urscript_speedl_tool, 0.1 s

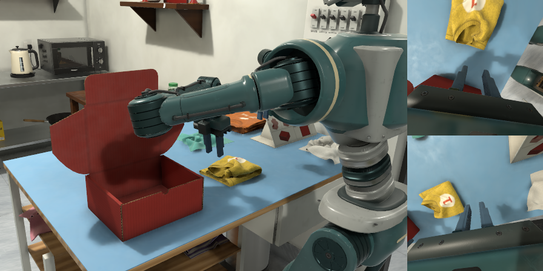R 230 386 1325, -1 100 0, 81 0 58, 20. L 46 431 1080, 13 98 15, 75 0 -66, 35. Base. Camera 570, 1 33 94, 100 -3 0

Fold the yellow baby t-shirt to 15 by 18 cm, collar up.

speedl(in_tool([0.000, 0.000, 0.000, 0.00, 0.00, 0.00]), a=5) # right
rq_move(209) # right
speedl(in_tool([0.055, -0.029, 0.094, -0.02, 0.11, 0.03]), a=5) # left
rq_move(174) # left
set_base([0.000, 0.000, 0.00])
